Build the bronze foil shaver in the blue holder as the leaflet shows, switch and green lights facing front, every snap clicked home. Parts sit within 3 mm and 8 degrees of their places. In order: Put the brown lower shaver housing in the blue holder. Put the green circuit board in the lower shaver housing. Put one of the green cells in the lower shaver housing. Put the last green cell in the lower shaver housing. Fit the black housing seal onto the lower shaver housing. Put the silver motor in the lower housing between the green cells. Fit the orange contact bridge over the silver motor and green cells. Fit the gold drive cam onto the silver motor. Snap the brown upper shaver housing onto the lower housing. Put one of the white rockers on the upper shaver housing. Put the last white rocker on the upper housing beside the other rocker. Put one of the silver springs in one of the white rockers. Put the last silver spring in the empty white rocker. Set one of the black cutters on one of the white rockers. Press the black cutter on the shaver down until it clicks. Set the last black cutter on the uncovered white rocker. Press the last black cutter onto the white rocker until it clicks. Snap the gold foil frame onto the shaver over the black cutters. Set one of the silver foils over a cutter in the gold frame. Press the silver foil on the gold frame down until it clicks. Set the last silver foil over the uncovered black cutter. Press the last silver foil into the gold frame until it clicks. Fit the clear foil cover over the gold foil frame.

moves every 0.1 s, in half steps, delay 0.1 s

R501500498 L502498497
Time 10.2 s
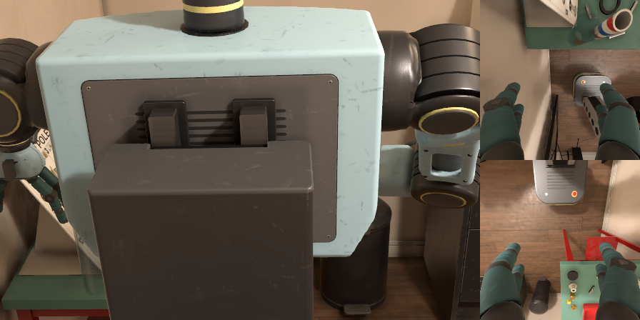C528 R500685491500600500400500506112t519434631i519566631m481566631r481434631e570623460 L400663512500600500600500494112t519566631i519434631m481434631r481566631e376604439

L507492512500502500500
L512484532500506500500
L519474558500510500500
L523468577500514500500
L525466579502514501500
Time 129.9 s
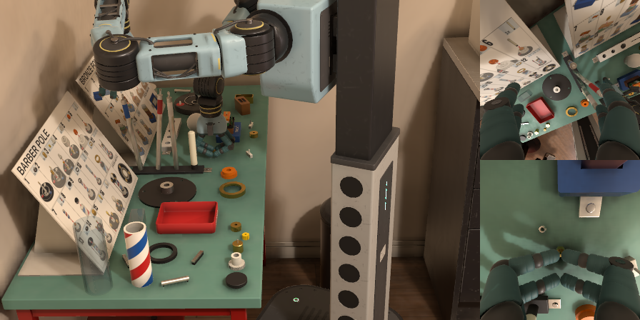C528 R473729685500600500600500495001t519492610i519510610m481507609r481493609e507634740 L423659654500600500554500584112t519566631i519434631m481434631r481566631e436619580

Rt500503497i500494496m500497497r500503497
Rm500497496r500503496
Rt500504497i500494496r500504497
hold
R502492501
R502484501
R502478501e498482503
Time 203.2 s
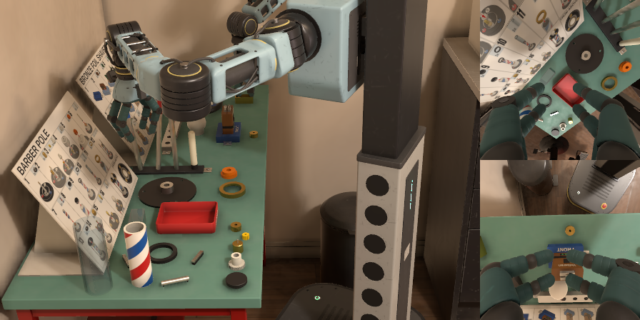C528 R497700721500600500493500400014t519485609i519515609m481515609r481485609e554613762 L434672604500600501578499563033t519522632i519473632m481473632r481525631e476620539

L488532361499522502500t500494499i500506499m500506499r500494499
L490532362500522500500t500496499i500507499m500507499r500495499
L490530362497520501500t500495499i500506498m500506498r500494498e573488462
L492528373497518501500t500489496i500517494m500517494r500483494
L492524387497516501500t500496499i500506498m500506498r500494498
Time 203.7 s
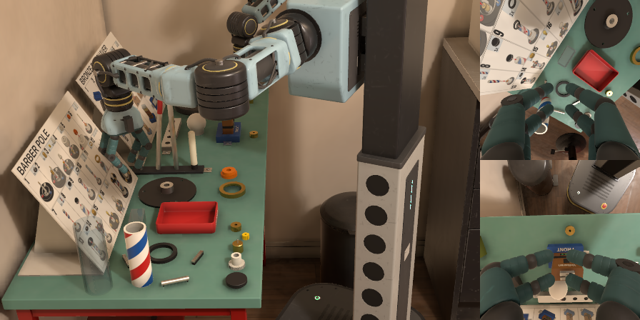C528 R497700721500600500493500400014t519485609i519515609m481515609r481485609e553613762 L432678577500600501586500551010t519513630i519486630m481486630r481512629e492616530

L496518411500514500500t500490496i500516494m500516494r500485494
L497512436500510500500t500506502i500493503m500493503r500508503
L498506463
hold
L503500495497502501500r500505502
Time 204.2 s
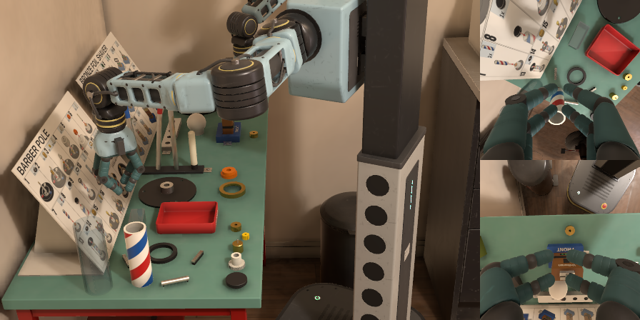C528 R497700721500600500493500400014t519485609i519515609m481515609r481485609e553613762 L430681564500600501589499546012t519514630i519486630m481486630r481513630e497615528

Lt500501501
hold
hold
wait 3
R502500525 L501520498
R501502553 L499546497
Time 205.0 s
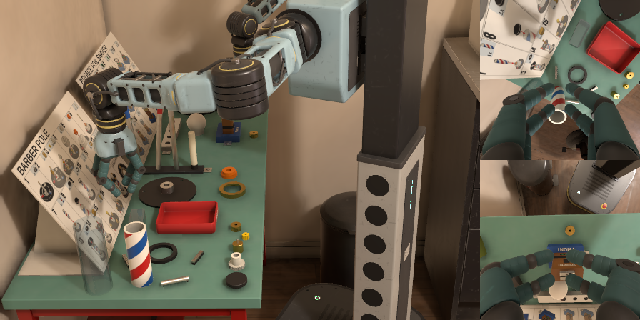C528 R497700721500600500493500400014t519485609i519515609m481515609r481485609e554613762 L431681564500600500589500545015t519515631i519484631m481484631r481515631e497615528

R500502591 L496580495500502500500
R500504620 L494606494
R500504639 L495624492502504501500
R501506644e542506509 L495630490
R501504637e530504505 L497622491501504503500
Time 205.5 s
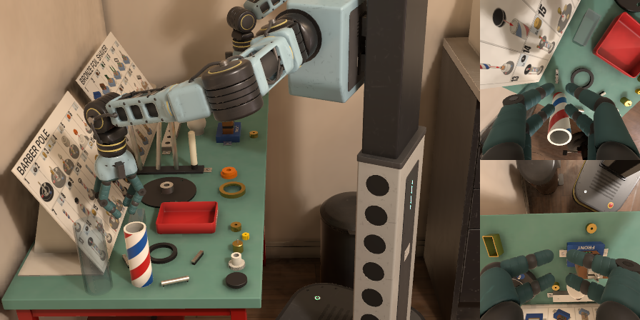C528 R497701741500600499493499400014t519485609i519515609m481515609r481485609e564614765 L429699563501600500590499544015t519515631i519484631m481484631r481515631e492617530

R501504623e519502503 L497608491
R501502597 L497586493
R501502572 L499562494
R503500543 L499536497
hold
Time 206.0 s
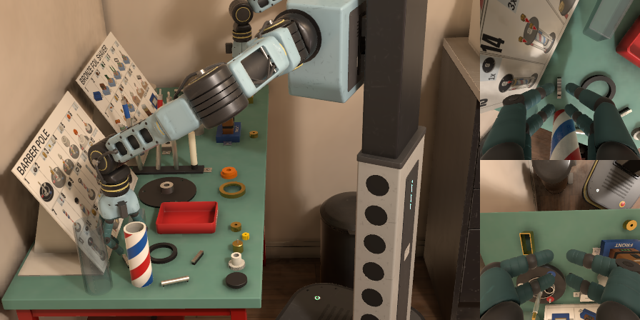C528 R496701760500600499493499400014t519485609i519515609m481515609r481485609e567615765 L428717561501600500590499543015t519515631i519484631m481484631r481515631e486620533

hold
hold
hold
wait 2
L502514501
L502528501500502500500
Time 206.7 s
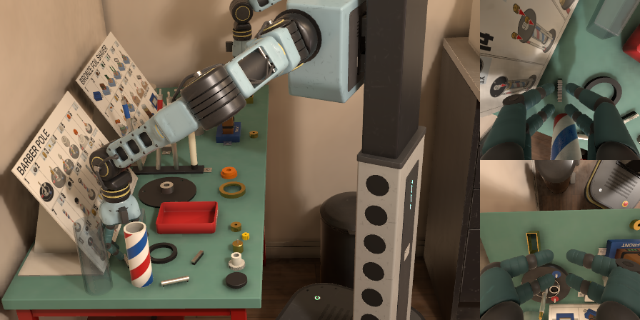C528 R497701763500600500493500400014t519485609i519515609m481515609r481485609e567615765 L428719561500600500590500543015t519515631i519484631m481484631r481515631e485621533

L502536501
L502534501
L501524498
hold
hold
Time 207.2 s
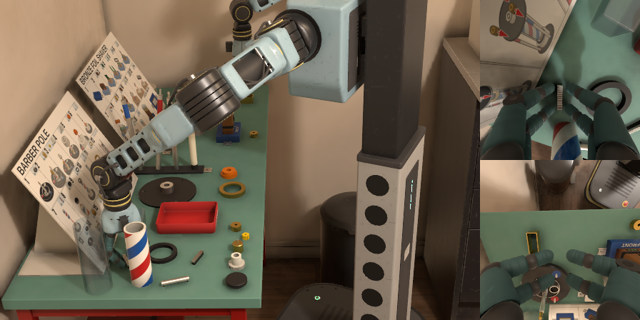C528 R496701763500600500493500400014t519485609i519515609m481515609r481485609e567615765 L428725561500600500591500542015t519515631i519484631m481484631r481515631e483623535

L503502499
R500500500
hold
Lr500501500
Lt500501500
hold
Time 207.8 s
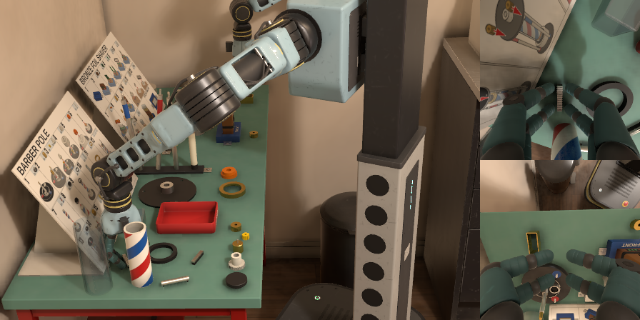C528 R496702763500600500493500400014t519485609i519515609m481515609r481485609e567615765 L428726561500600500591500542015t519515631i519484631m481484631r481515631e482623535

hold
Lt500496500i500504500m500504500r500496500
L501500498
Lt500495500i500504500
Lt500495500i500504500m500504500r500496500
Lt500496500i500504500m500504500r500496500
L502498501t500501500i500499500m500504500r500496500
L502490501t500498499i500504499m500503499r500497499
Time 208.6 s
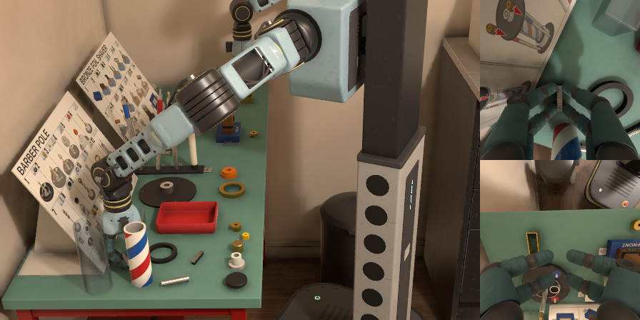C528 R496701763500600500493500400014t519485609i519515609m481515609r481485609e567615765 L428725561500600500591500542006t519510631i519488631m481489631r481511631e482623535

L502480501i500505498m500503498r500497498
L501468498t500497499
L503464499i500503498
L503472499
Li500503499
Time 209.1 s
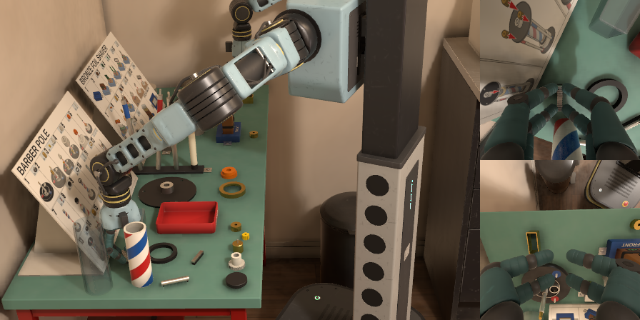C528 R496701763500600500493500400014t519485609i519515609m481515609r481485609e567615765 L428721561500600500591500542005t519510631i519489631m481489631r481510631e485621534

hold
hold
hold
hold
L517492518500502500500
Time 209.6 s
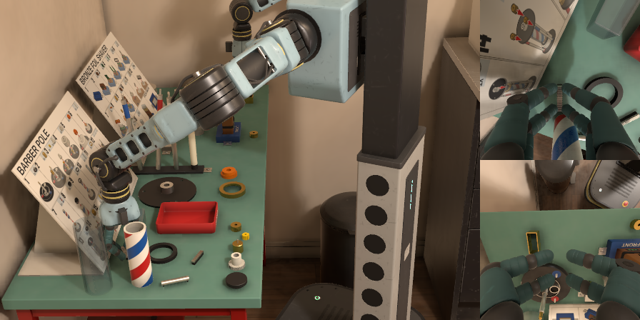C528 R496701763500600500493500400014t519485609i519515609m481515609r481485609e567615765 L428720561500600500591500542005t519510631i519489631m481489630r481510630e485621533

L531484540500504500500
L552472570500506500500
L568464593500508500500
L580460607500510500500
L583460614500512500500
